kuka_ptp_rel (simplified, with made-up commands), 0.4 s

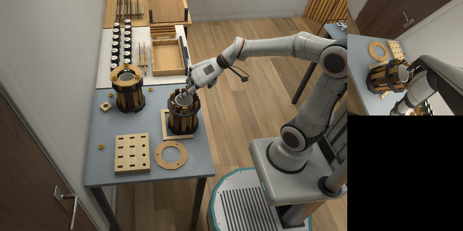R joints 61 -5 128 43 54 -144, 406 -339 1037, 19 -33 -92, 91 40 5, 99, tips 21 -16 175, 21 148 176, 9 62 106, -14 57 93, -30 55 84. Torso joints 528. Base. Camera 618 544 1950, -8 -63 -77, -99 12 0

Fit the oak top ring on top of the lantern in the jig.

PTP_REL {A1 -3.51, A2 -3.12, A3 1.49, A4 -0.66, A5 -2.69, A6 9.54}
GRIP(86.1)
SET_thumb({thumb_x -0.5, thumb_y 8.7, thumb_z 1.7})
SET_index({index_x -0.5, index_y -16.1, index_z 1.9})
